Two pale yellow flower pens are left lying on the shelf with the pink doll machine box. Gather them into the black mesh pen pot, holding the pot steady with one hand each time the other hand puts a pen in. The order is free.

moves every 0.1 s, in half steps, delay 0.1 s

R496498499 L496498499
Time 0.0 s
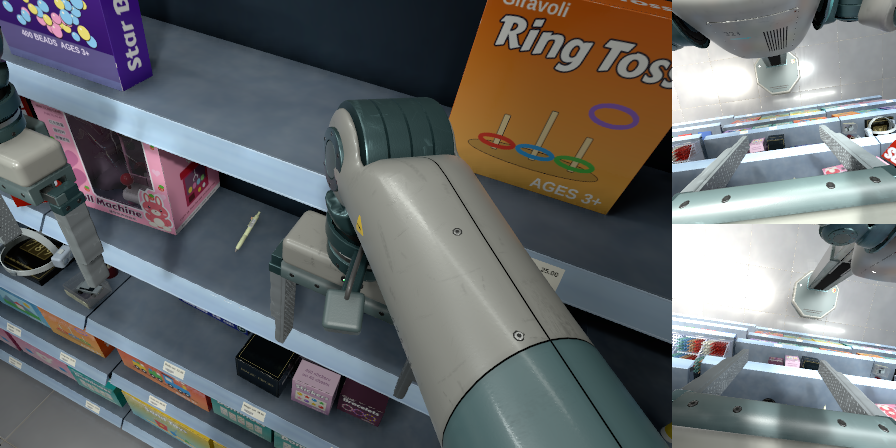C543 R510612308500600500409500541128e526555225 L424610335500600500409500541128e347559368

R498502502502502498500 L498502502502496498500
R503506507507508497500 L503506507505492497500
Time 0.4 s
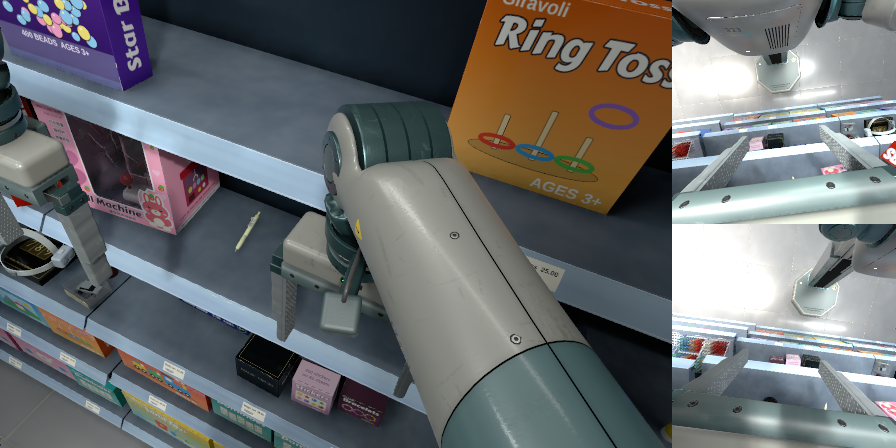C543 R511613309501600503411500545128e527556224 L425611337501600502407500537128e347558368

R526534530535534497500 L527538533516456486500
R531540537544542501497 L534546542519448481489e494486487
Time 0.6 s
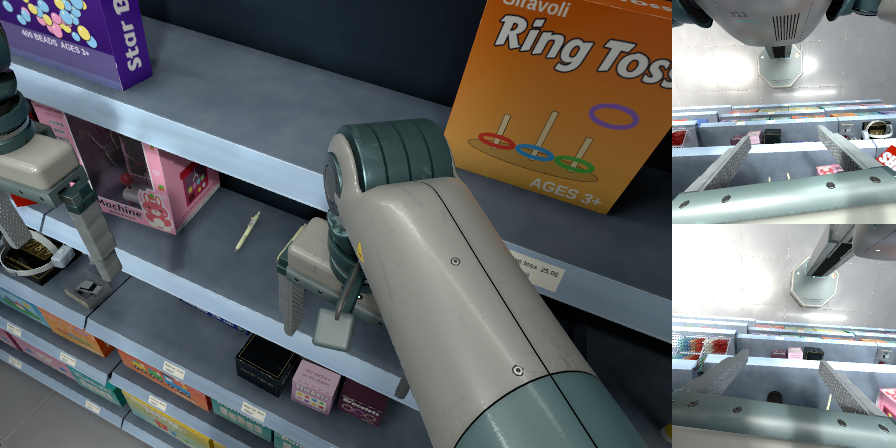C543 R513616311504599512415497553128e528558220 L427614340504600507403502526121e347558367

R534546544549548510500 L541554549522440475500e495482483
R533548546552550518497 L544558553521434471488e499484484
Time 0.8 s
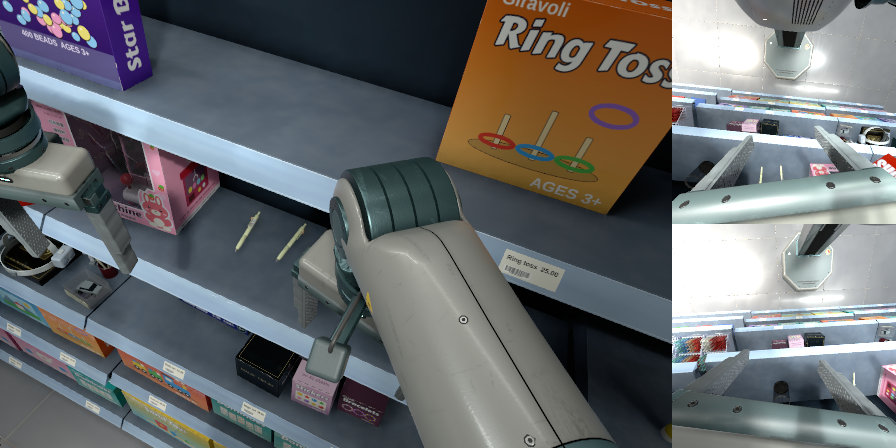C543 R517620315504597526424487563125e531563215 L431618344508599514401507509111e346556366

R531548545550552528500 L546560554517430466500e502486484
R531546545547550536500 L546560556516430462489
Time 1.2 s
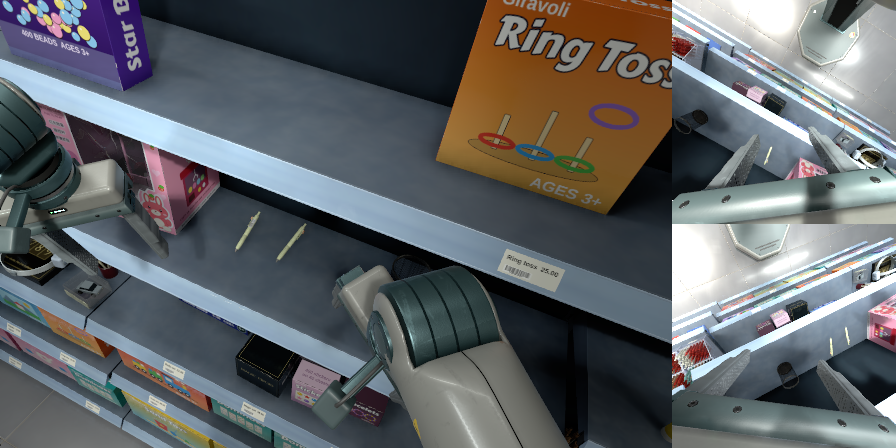C543 R523628323498586551451455574122e540579206 L439629353519594529409528470088e347554363

R527546545534544552500 L548558558507432455500
R528546543532542556500 L548558556503432452489e535496493
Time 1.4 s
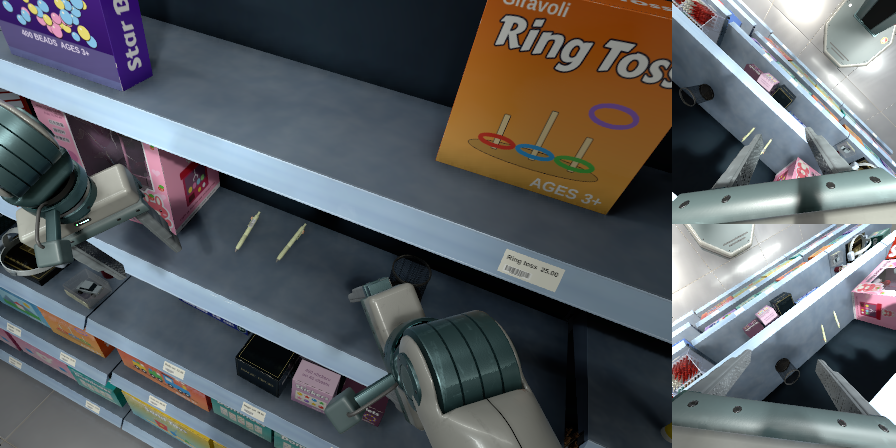C543 R526633327493579561469440574118e545590203 L444634359524590536421540453077e350553363

R530546543527540559500 L550558556502432450500
R530546543523538560496 L550558558500434449489
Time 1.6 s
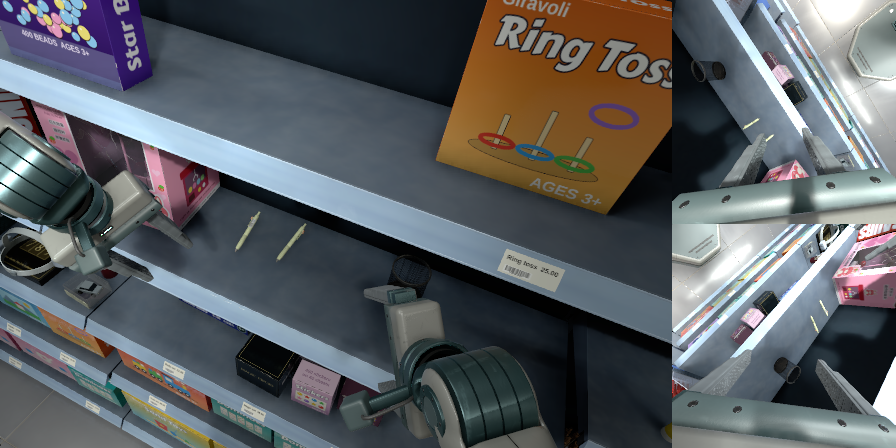C543 R528637331488572569489430571118e549602202 L448639364529586542439550439066e353553362

R529548545519536562500 L550558558496434447500
R531548547517534561500e527622510 L549556560494436446491
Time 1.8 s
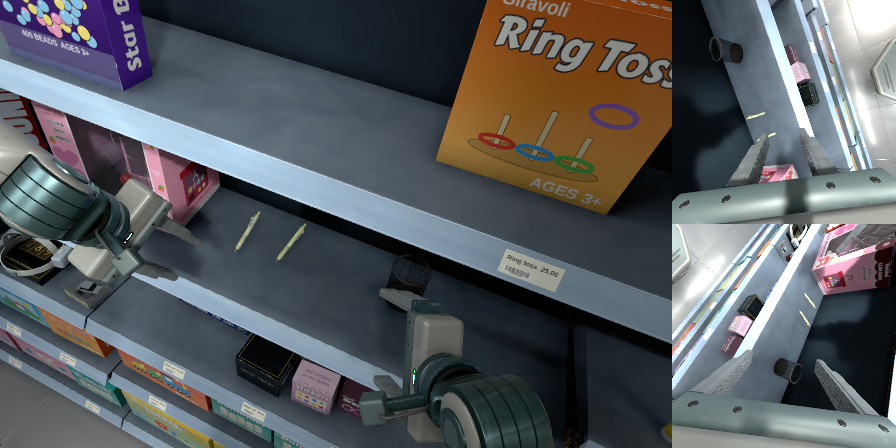C543 R531641335483565574510426567114e552613202 L453645369532582548460557429055e357554363

R531550549514534563500e515580508 L549556562492436446500
R533550550511532562500e507532507 L551558565490436446496
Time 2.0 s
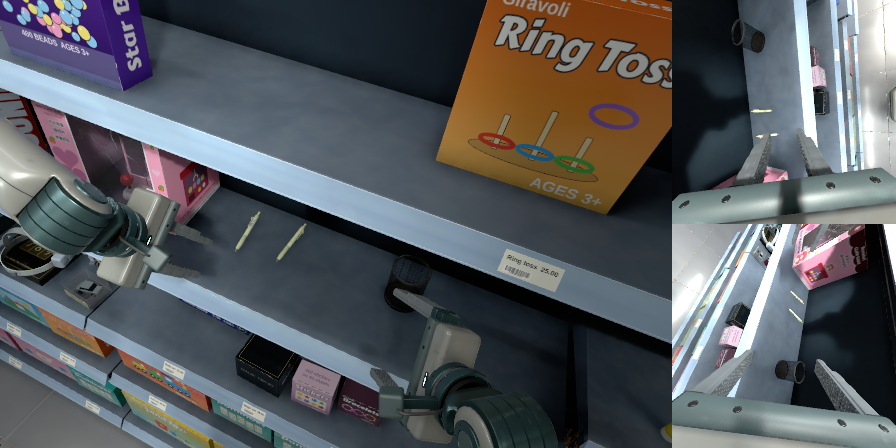C543 R534645339479558579531427561114e554622203 L457650374535578552483560422046e362558365

R533548548509528558500e504498513 L547554560490440448500
R530542543506524552497e505486517 L540546553489448454500
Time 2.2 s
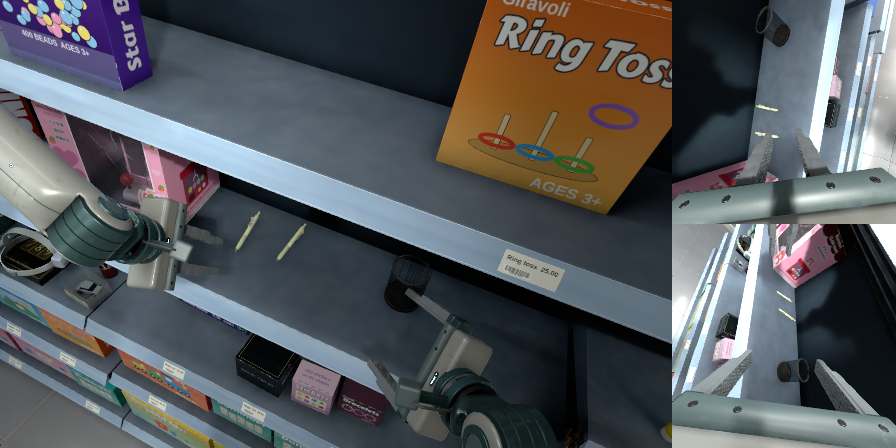C543 R537650344476551582549433556114e554622203 L462655380537574556508558419042e368563369

R528536539505522545500e506482523 L535540548490454460500
R527532537504520541500e508484528 L531536545489460464500
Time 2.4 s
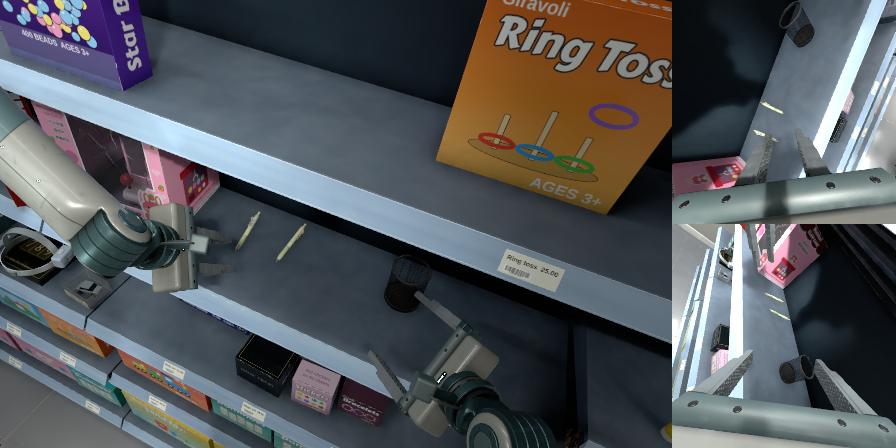C543 R540654348474546585562440552111e555620205 L465659384538571559526553420042e371568372

R525532536502518539500e511488536 L532534543491462466500
R525534536502516537500e512496538 L530534543491462466500
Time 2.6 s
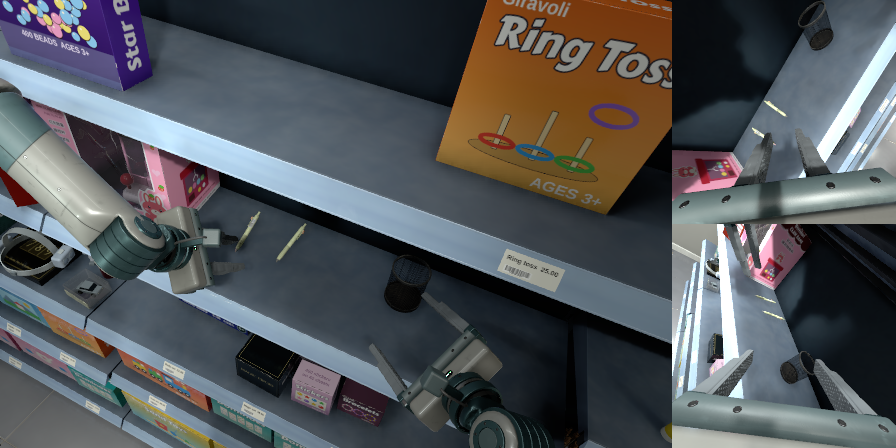C543 R543657351473542586571448548111e555619208 L468662388538569562540548422042e374573375

R526534539500516536500e514502543 L530534543489464468500
R526536539500516536500e513504545 L530534543489464468500
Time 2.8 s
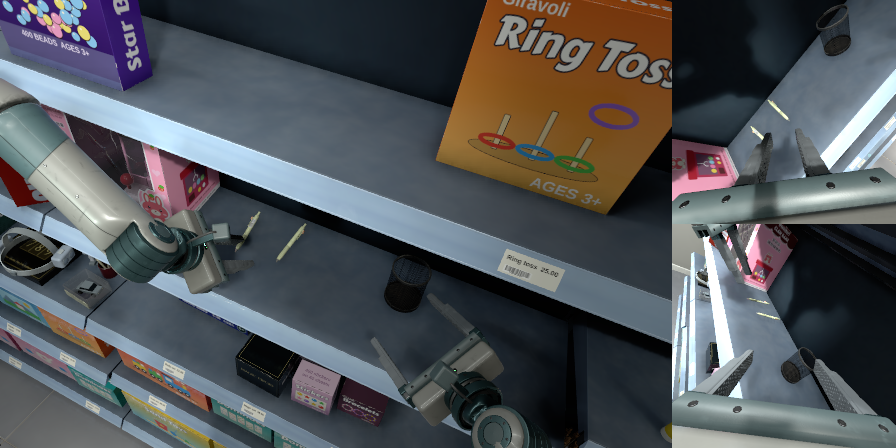C543 R545660354473539588578456544111e556619211 L471665392537568564553541426042e377577377

R528534541500516536500e514510551 L531534545488464470500
R526534542500514536500e514512551 L531534545488464470500
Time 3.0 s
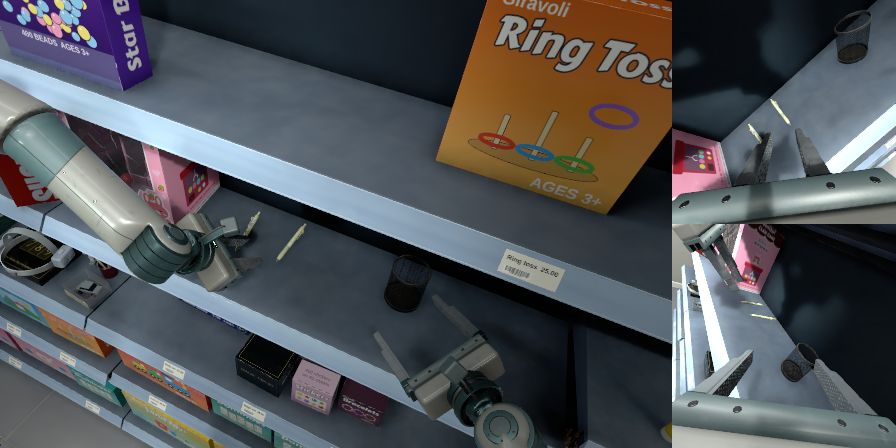C543 R548663358473536589585465540111e558619215 L474668396536567565564533431042e380582379

R527536545500514536500e515518559 L531534545487464468500
R529538547500514536500e514520563 L531534547487462468500
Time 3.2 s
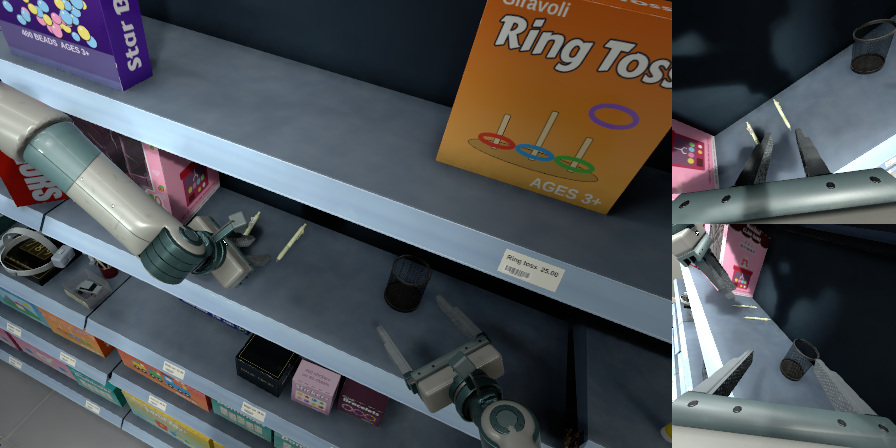C543 R550666362472533590589475537111e559620220 L477671400535566566574524437042e382588381

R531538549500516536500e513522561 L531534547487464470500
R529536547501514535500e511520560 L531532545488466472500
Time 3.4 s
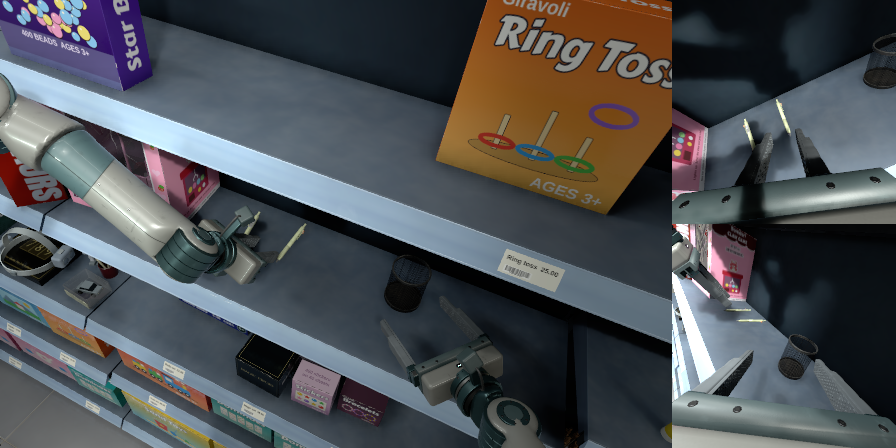C543 R553670367472531591593485533111e560622225 L480674404533566568583514446042e384593383

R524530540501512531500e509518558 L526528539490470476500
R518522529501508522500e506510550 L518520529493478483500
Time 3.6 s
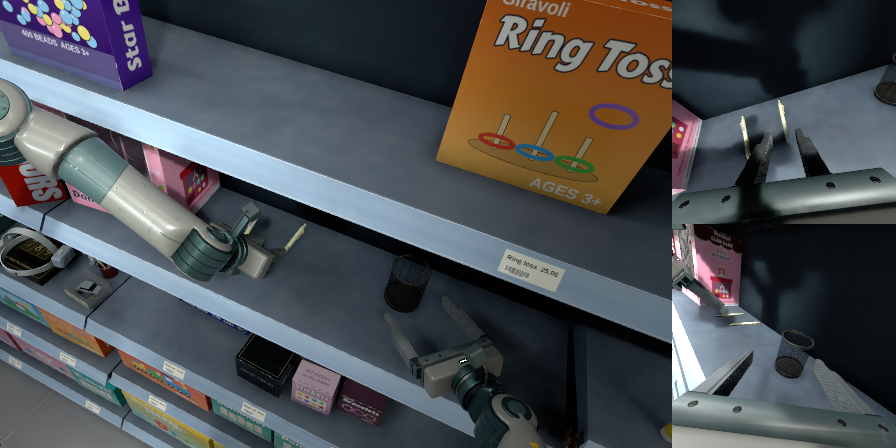C543 R556673371473528592595494530111e561624229 L483677408532566568588506453042e387598383

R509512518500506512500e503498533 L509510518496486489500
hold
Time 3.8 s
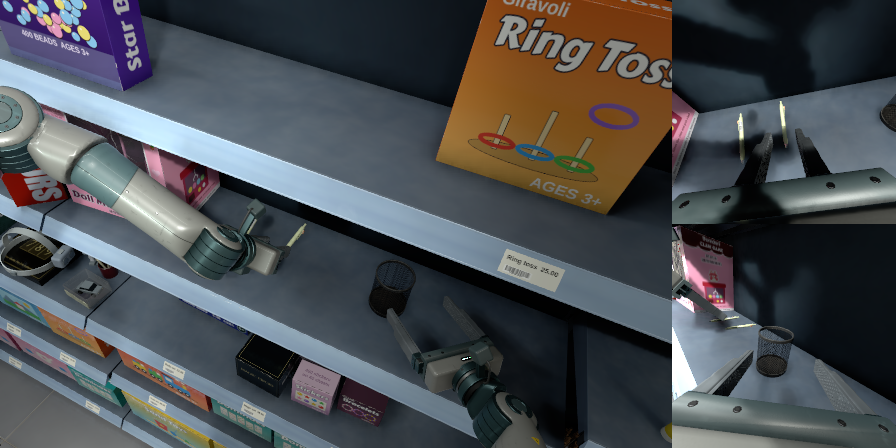C543 R557675373473526593596499528111e561624232 L485679410531566569591502458042e388600384

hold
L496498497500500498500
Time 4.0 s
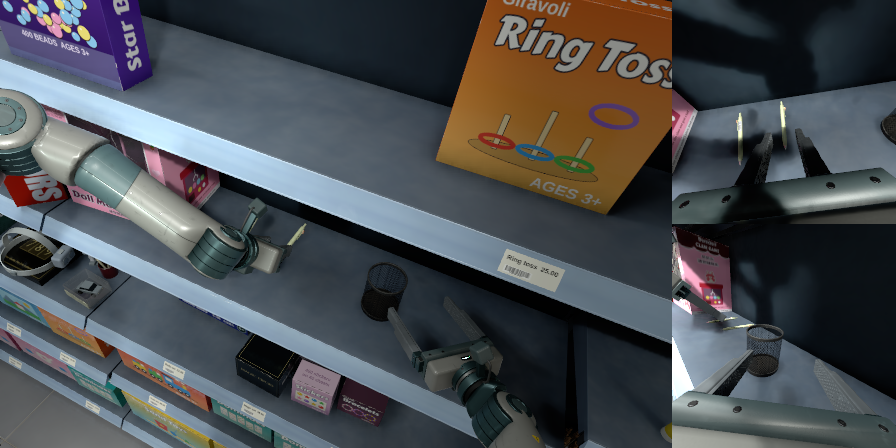C543 R558675373474526593596500527111e561623233 L485679411530566569591501459042e388600384

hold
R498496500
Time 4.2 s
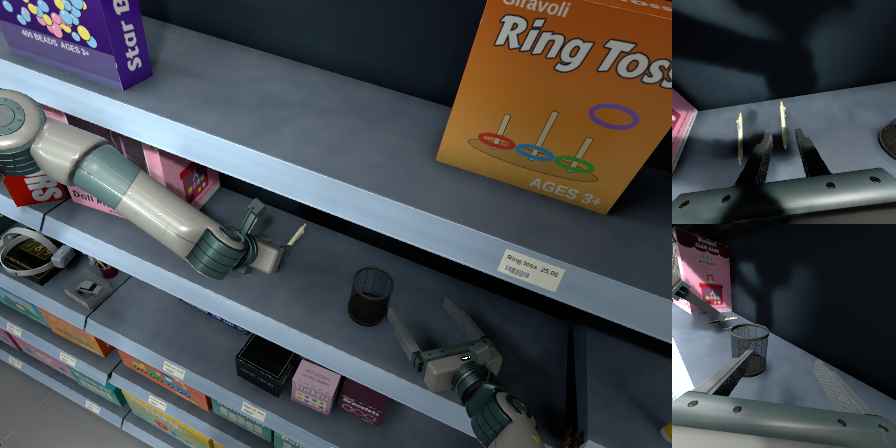C543 R557675373474526593596500527111e561623233 L485679410531566569591500459042e388600384

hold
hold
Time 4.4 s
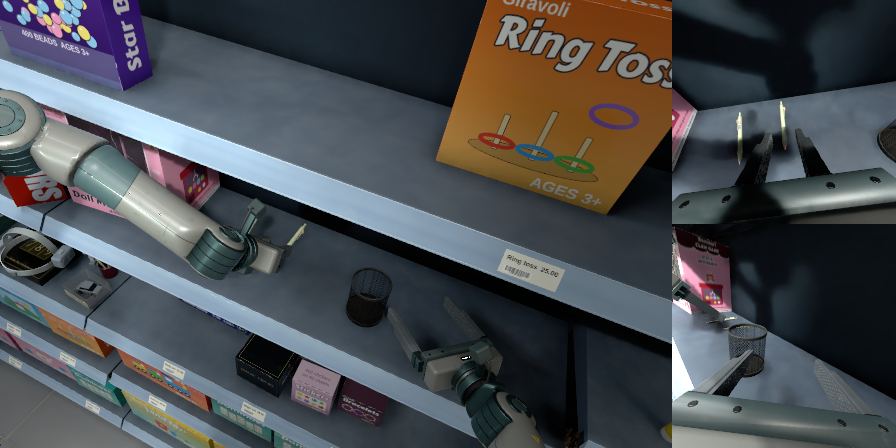C543 R558675373474526593596500527111e561623233 L485679411531566569591500459042e388601384

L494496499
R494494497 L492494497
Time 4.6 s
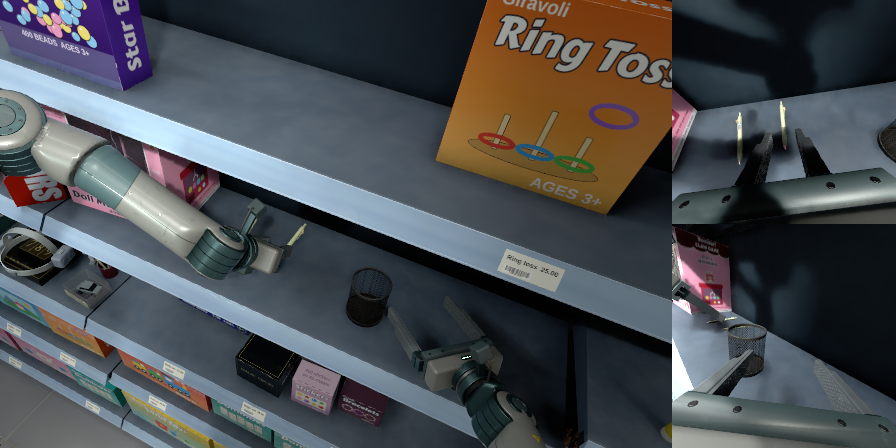C543 R558675373474526593596500527111e561623233 L485679411531566569591500459042e388601384

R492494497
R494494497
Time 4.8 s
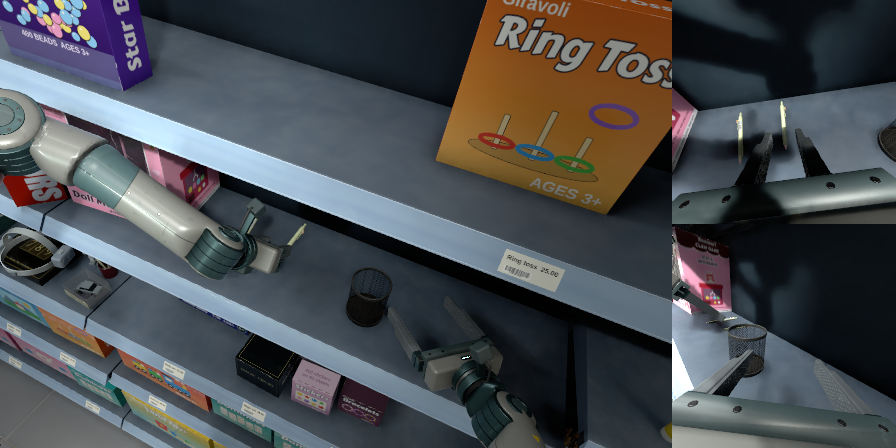C543 R557675373474526593596500527111e561623233 L485679410531566569591500459042e388600384

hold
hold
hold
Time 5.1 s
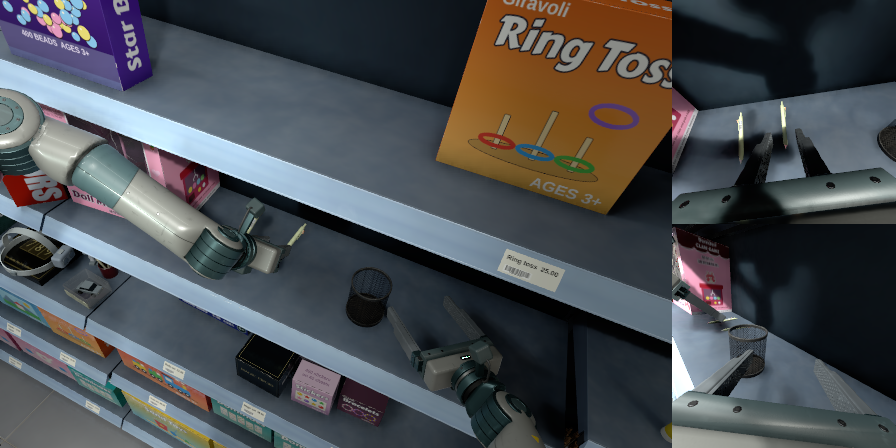C543 R557675373474526593596500527111e561623232 L484679410531566569591500459042e388600384

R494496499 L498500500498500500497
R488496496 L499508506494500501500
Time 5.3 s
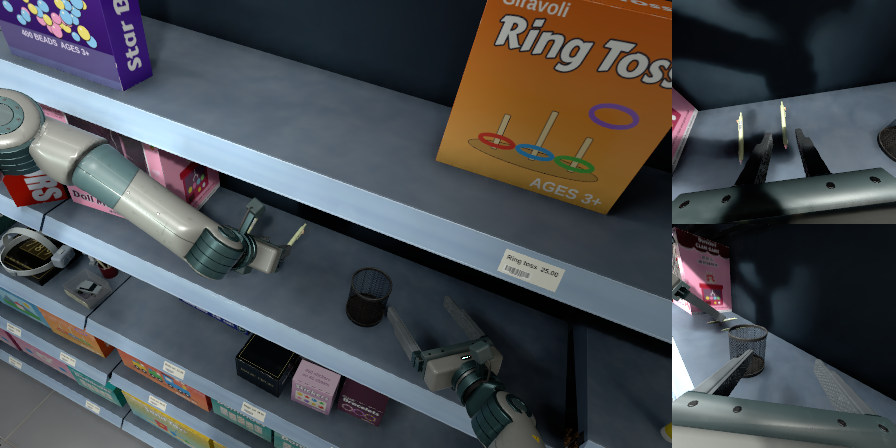C543 R557675373474526593596500527111e561623232 L485679410531566569591500459039e388600384

R479496493500498500500 L502518514489502504497
R466498487500496500500e500496502 L506532523483502507500
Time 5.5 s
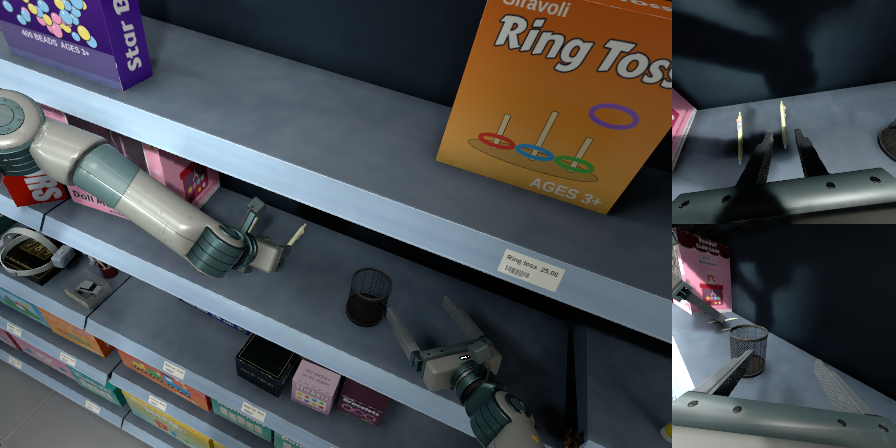C543 R556674373474526593596500527111e561623232 L485680411530568567591500459036e387601385

R452500482500494500500e499490496 L508540528478502509497
R439504488500492500500e499488506 L508544528478502509500
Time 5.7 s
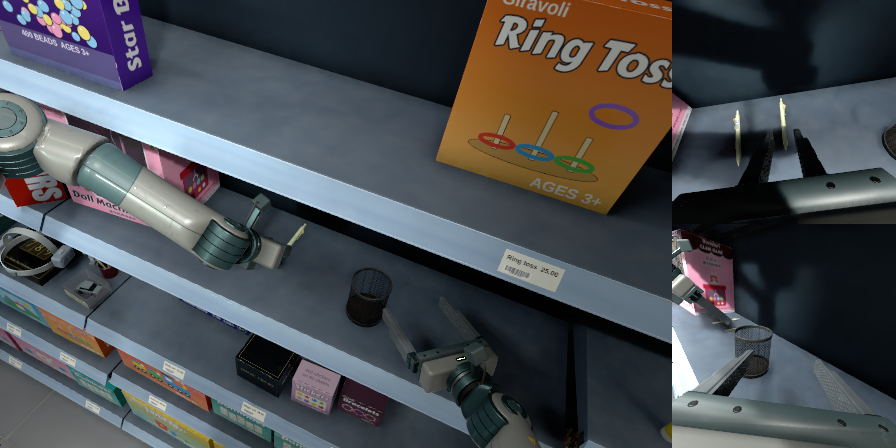C543 R553675371472526592596500529111e561623231 L486684414529573562591500458033e388604385

R432506497500492500500e501494518 L505540523483502507500
R425510515500492500500e502494537 L502530514489502506500
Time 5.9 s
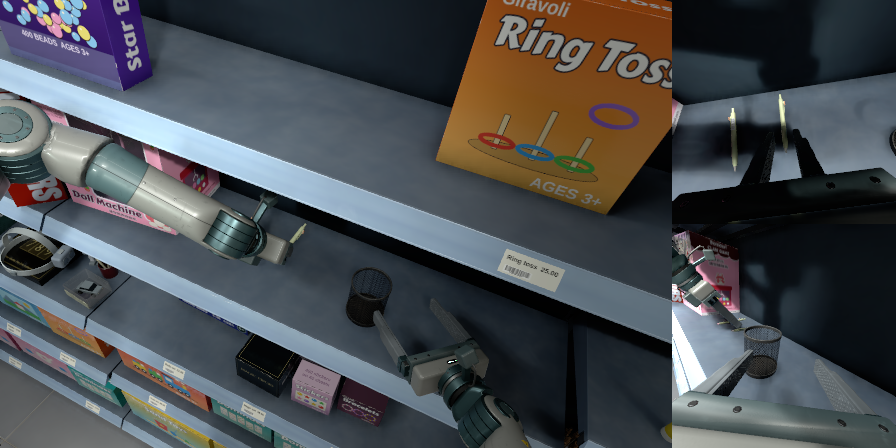C543 R547675371470526592595500531111e561622231 L487687416527577558591500458033e388606386

R423514528500492500500e502492551 L499522508
R429516542e502492567
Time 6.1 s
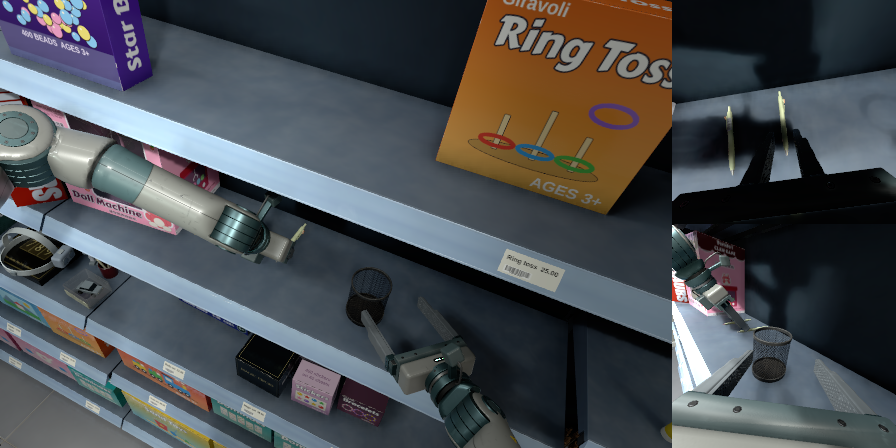C543 R541677373468526591594500533111e561621235 L487690417526579556590500457033e389608386

R442516548500496500500e500488577 L498504500500500500467
R456512548e498484581 L498498500
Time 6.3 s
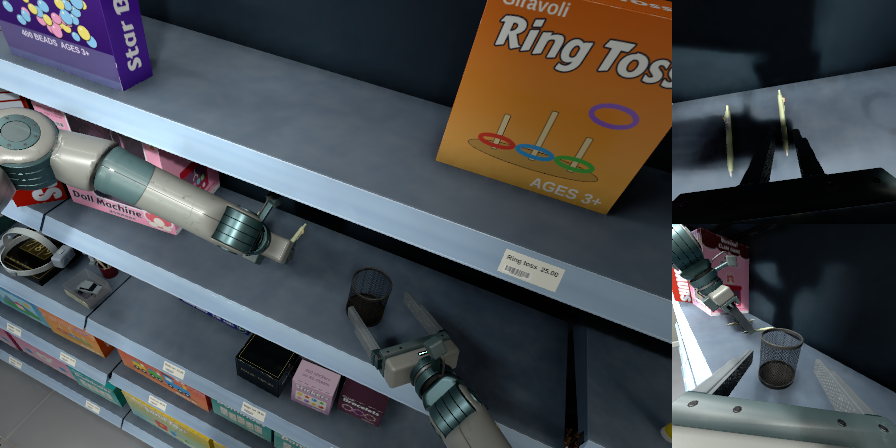C543 R536678377467526591594500534111e561621240 L487690417526579556590500457031e389609386

R469512544e494476576
R481510533e494482562
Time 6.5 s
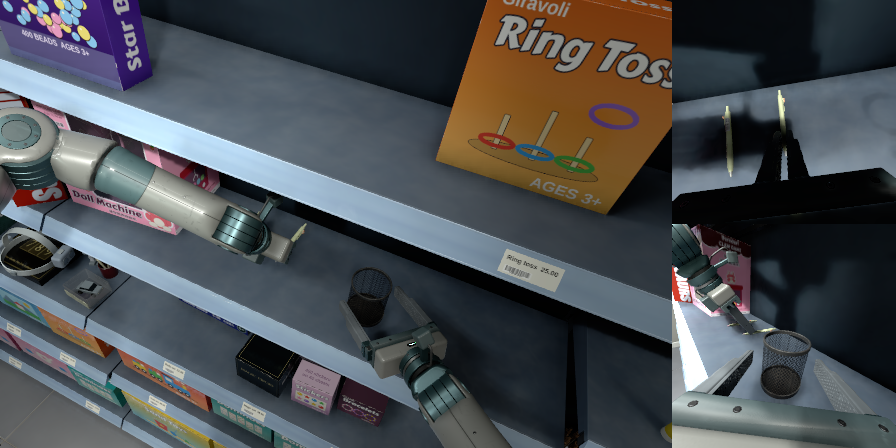C543 R533680381466526590594500535111e561619246 L487690418526579556590500457009e389608386

R488504522e495486548 L496496499
R492500511 L496486499507500497500
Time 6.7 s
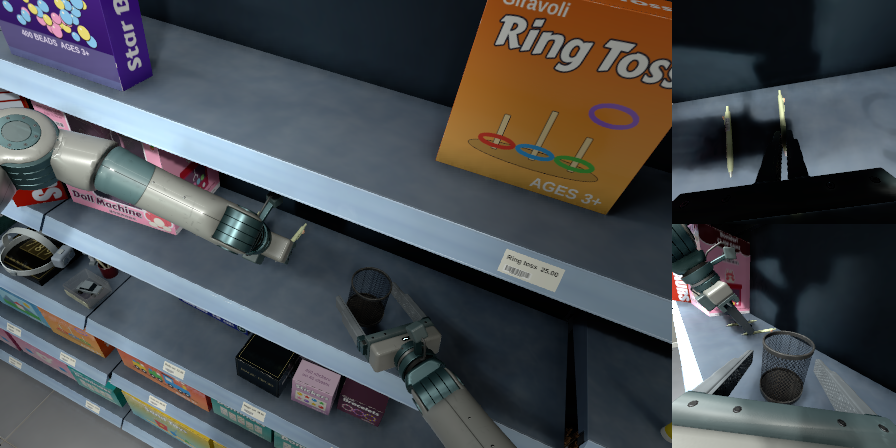C543 R532680384466526590594500535111e560618250 L487690418526579556590500457009e389608386

R493500503500500500463 L496472497513500492500
L497446495526502488500
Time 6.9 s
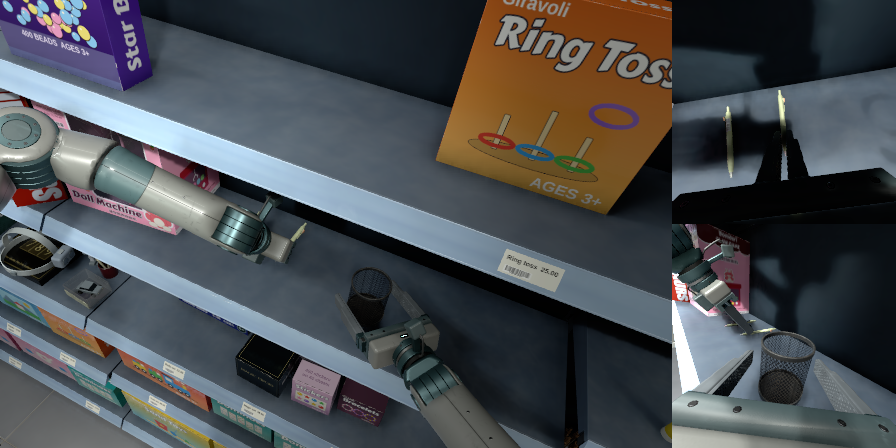C543 R532681385466526590594500535109e560617251 L487689418527577558590500457009e389607386

L497424495536506487500
L501408492547516497500e507446479
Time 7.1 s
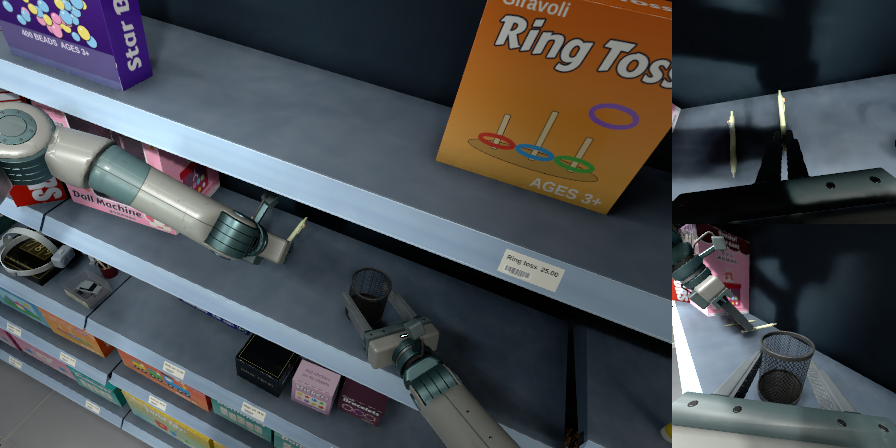C543 R532681385466526590594500535079e560617251 L487683417531570565590501456009e388604386

R496498499500500500492 L508400487557530511500e517434468
L520396475568544531500e536420451
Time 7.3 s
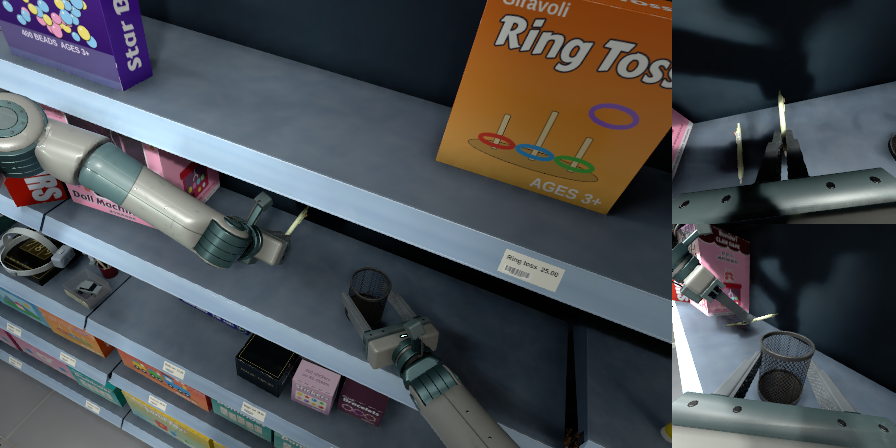C543 R532681385466526590594500535079e560617251 L488675417535559573586510451009e388599383

L530396462575556548500e546414436
L542398450582560561500e559408420
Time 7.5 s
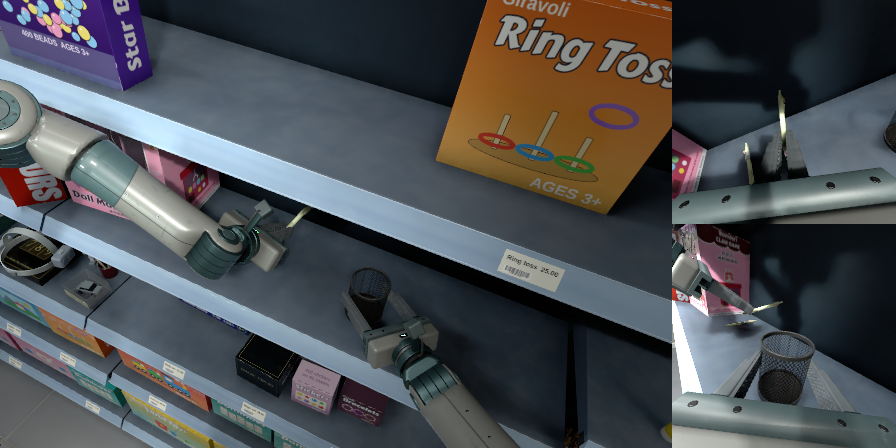C543 R532681385466526590594500535079e560617251 L490666414540547578575532442009e392591378

L548402441584558570500e563408407
L552406437584556574500e556424412
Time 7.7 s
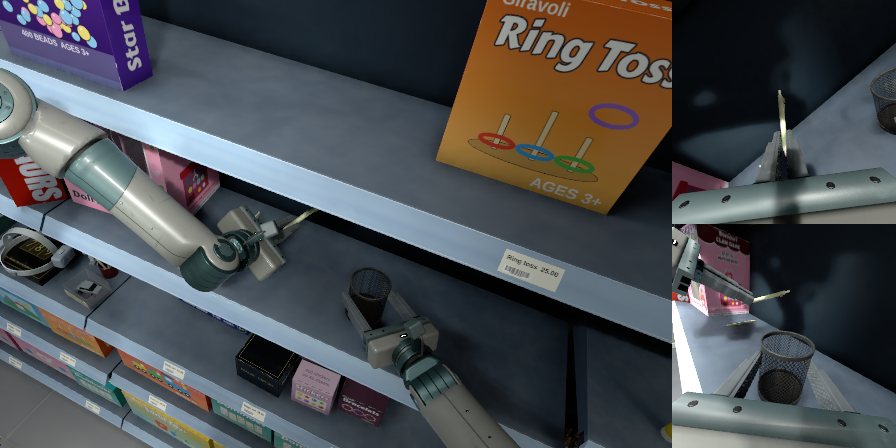C543 R532681385466526590594500535079e560617251 L495658409546536581555560442009e397582371

L553412435581552577500e539446433
L553420435576550581500e519464458
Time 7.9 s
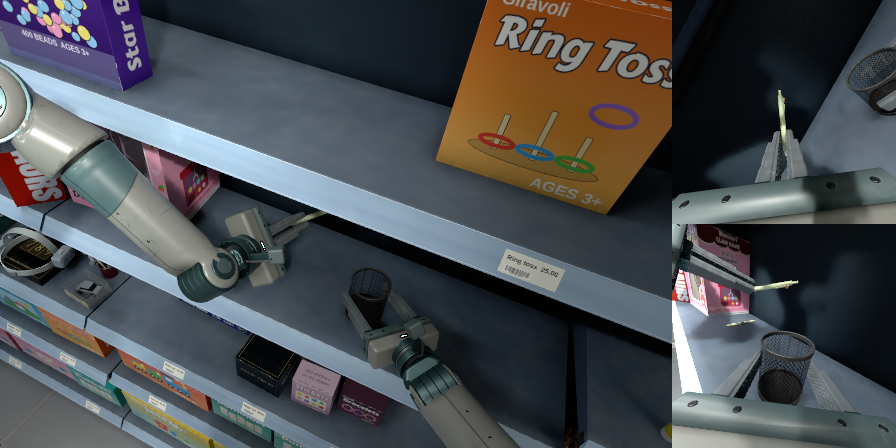C543 R532681385466526590594500535079e560618251 L500650404552527581530583453009e400577364

L550428437572548584500e514466462
L550440439570546586500e509470467
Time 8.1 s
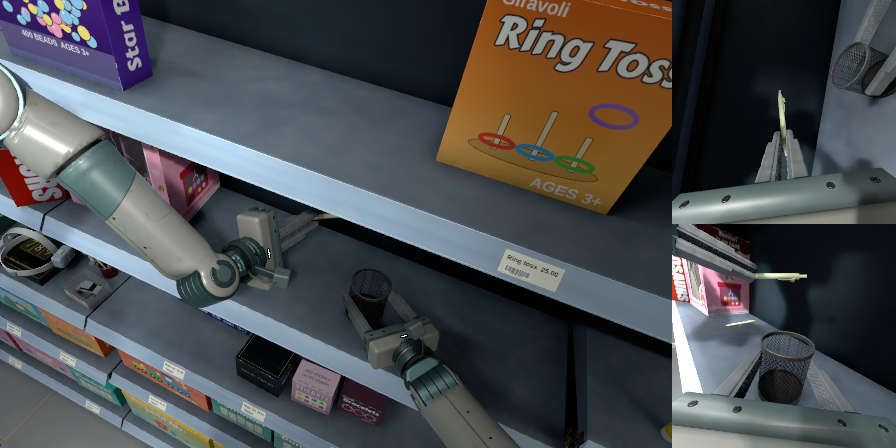C543 R532681385466526590594500535079e560617252 L504644398557523579502595470009e401573360

L550450437570546586500e509478471
L548466437572546584500e511490481
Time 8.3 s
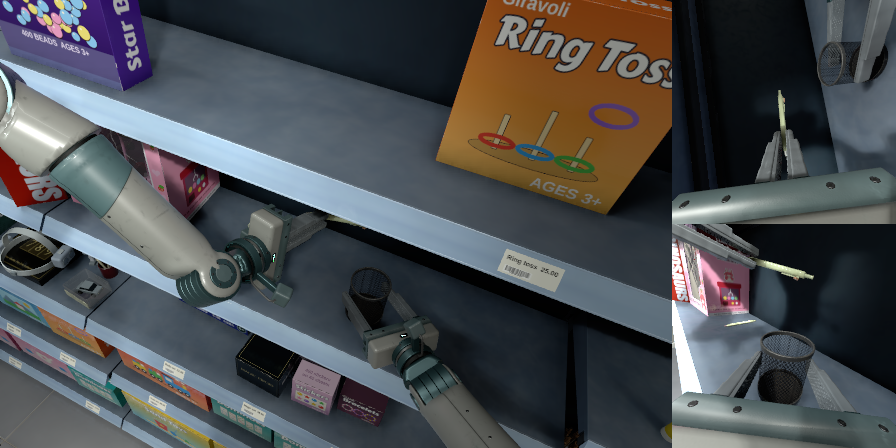C543 R532681385466526590594500535079e560618251 L509640393562523575475596492009e402571357

L548478441575546580500e514498486
L545490444577544579500e517510497
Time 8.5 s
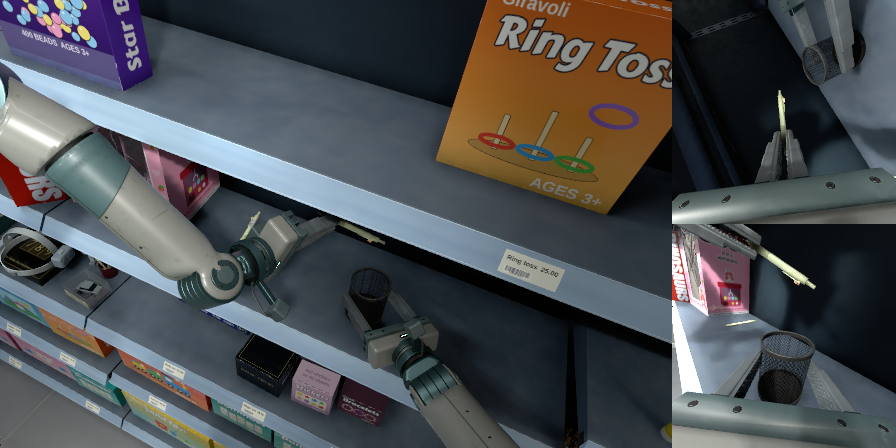C543 R532681385466526590594500535079e560617252 L513637388566523571453586517009e403569356

L540498450577542575500e515520506
L535502455572538568500e516518504
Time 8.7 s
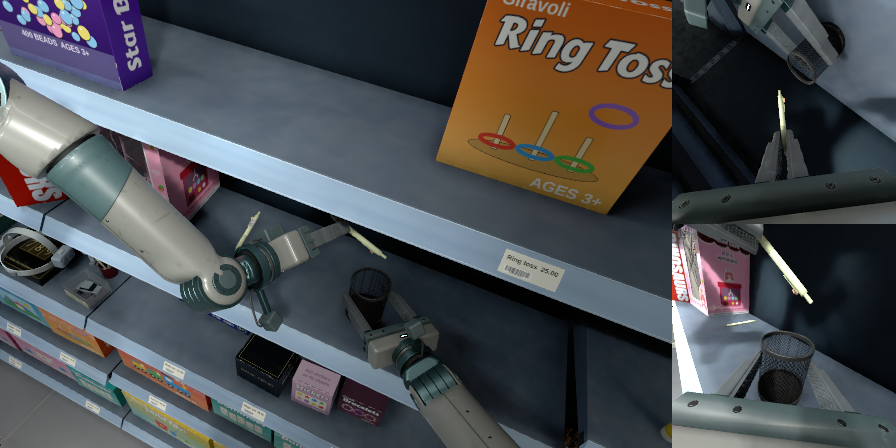C543 R532681385466526590594500535079e560617252 L517637383570522568438567542009e404570356

L530502462564534559500e512516502
L521500471550526544500e511508496
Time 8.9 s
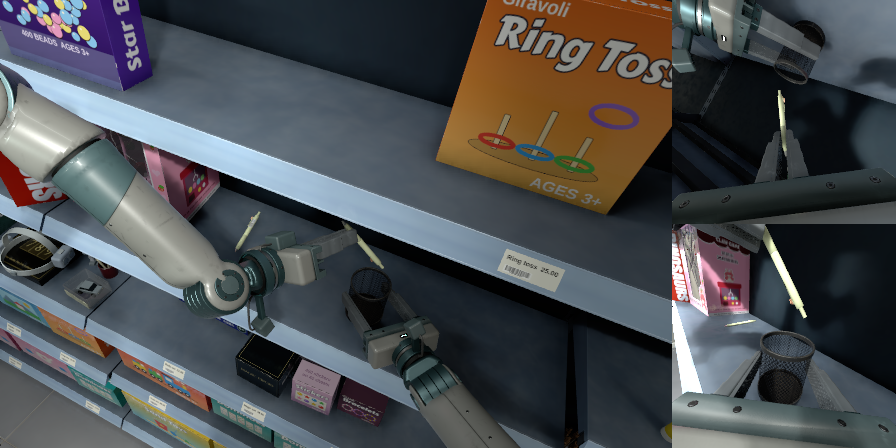C543 R532681385466526590594500535079e560617252 L520638380573522565433545560009e405571356

L513498480534518530500e508510501
L504496488518510515500e505508505
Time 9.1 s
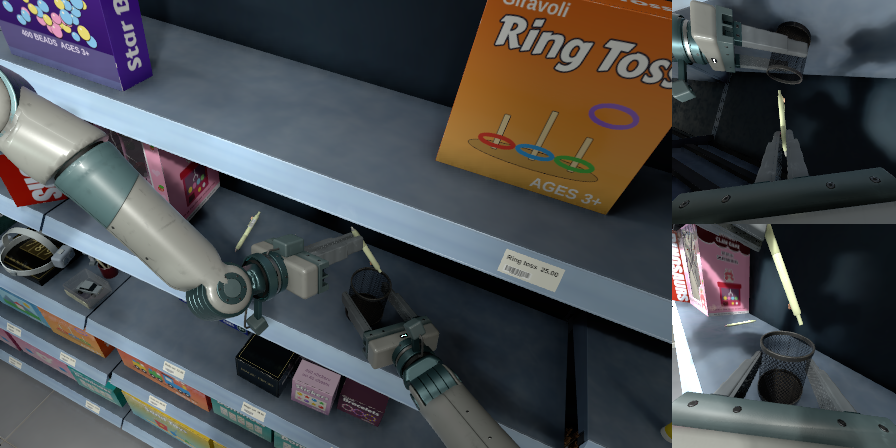C543 R532681385466526590594500535079e560618251 L522638378575522563434530569009e406572355

Le503508505
hold
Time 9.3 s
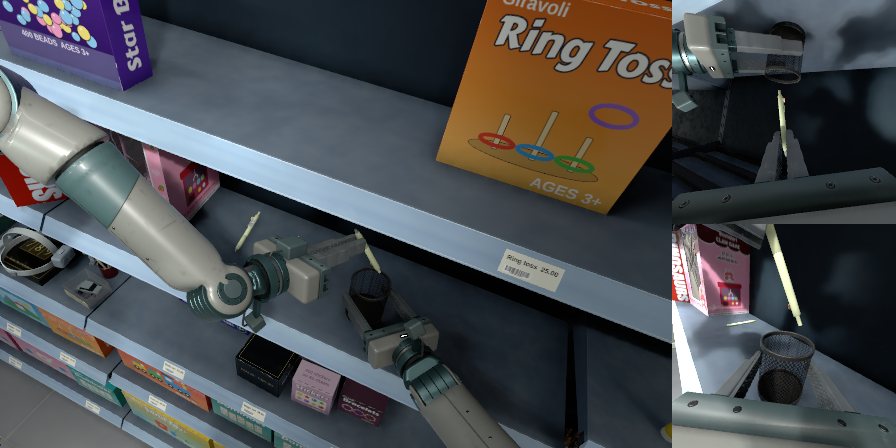C543 R532681385466526590594500535079e560617252 L523638378575522562434526571009e405572356

L496498499502500500500
hold
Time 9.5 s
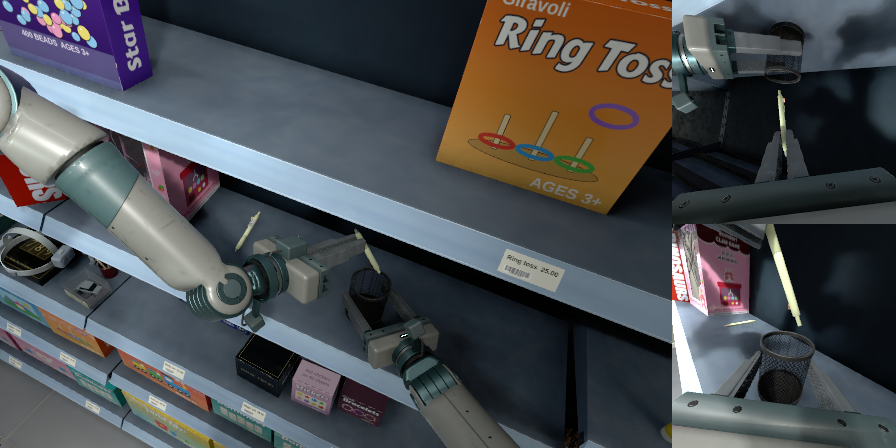C543 R532681385466526590594500535079e560618251 L523638378575522562434526571009e405572356

hold
L496498497
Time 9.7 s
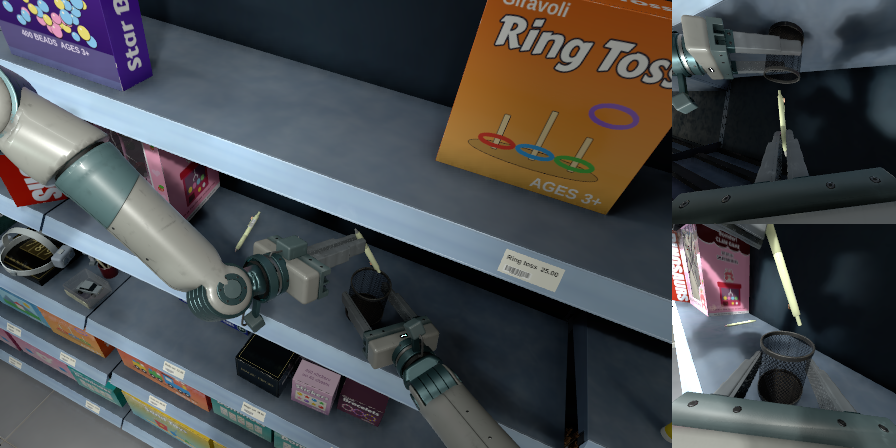C543 R532681385466526590594500535079e560618251 L523638378575522562434525571009e406572355

hold
R494500499
L496498497
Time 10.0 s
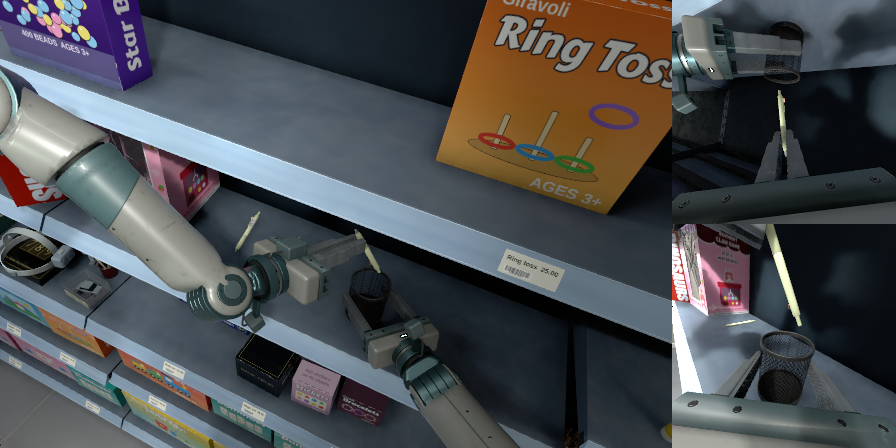C543 R532681385466526590594500535079e560618251 L523638378575522562434525571009e406572355

hold
hold
L496508499
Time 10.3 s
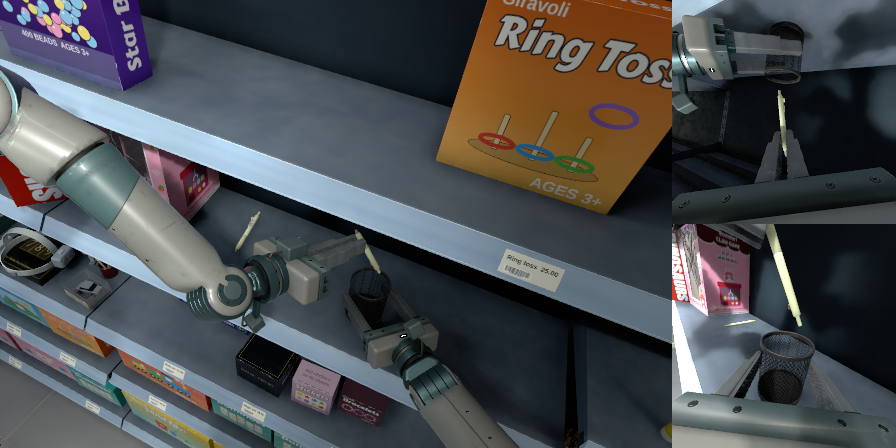C543 R532681385466526590594500535079e560618251 L523638377575522562434525571009e406572355

L498522500498500502500
L502540502495502505500e508538528
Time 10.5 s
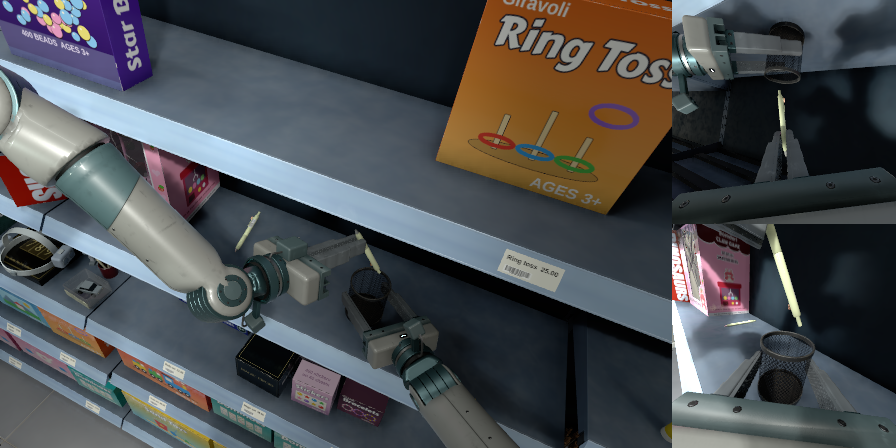C543 R532681385466526590594500535079e560618251 L523638377575522562434525571009e406573356

L507552507490504511500e504550541
L512560514487504516500e502548539
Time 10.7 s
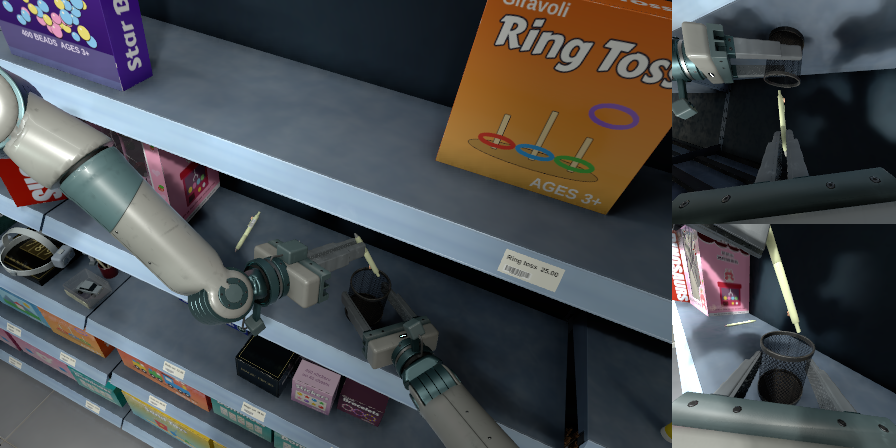C543 R532681385466526590594500535079e560618252 L523642378575525561434525571009e407576359

L515562519483506520500
L518564517482506524500e507538521
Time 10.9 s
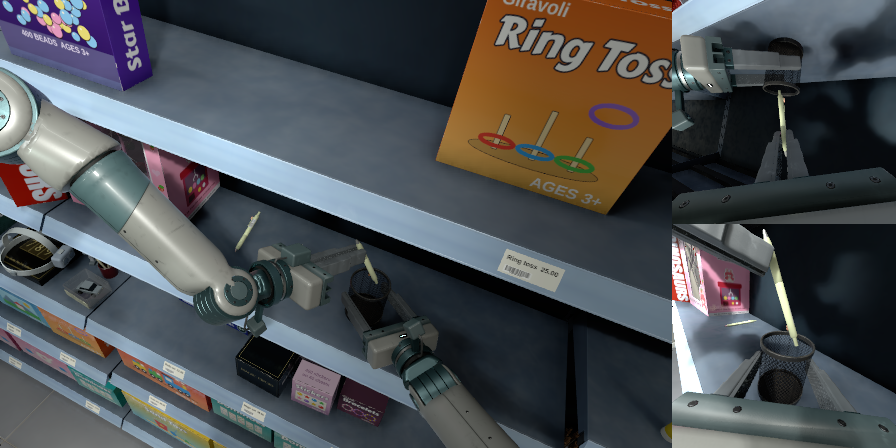C543 R532681385466526590594500535079e560618251 L524648379574531559433524570009e407580361

L520560517482506524500e509542522
L518556515482506524500e512536514
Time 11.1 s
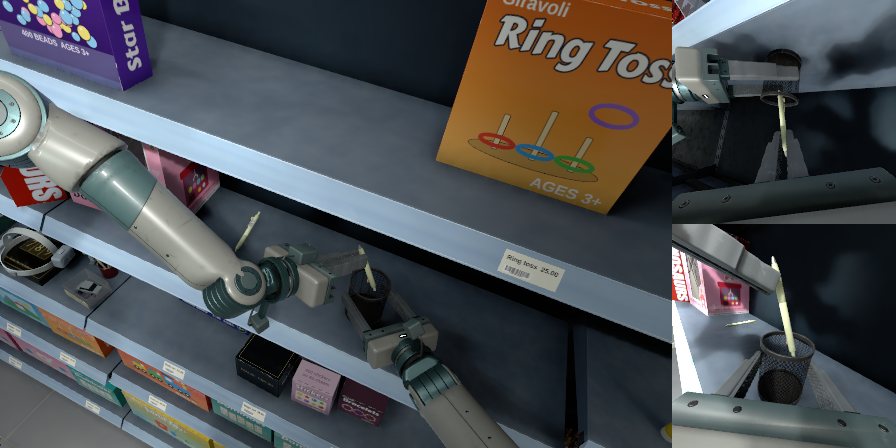C543 R532681385466526590594500535079e560618251 L526653381573539556433524570009e407583363

L516546513485506520500
L513534508487506516500
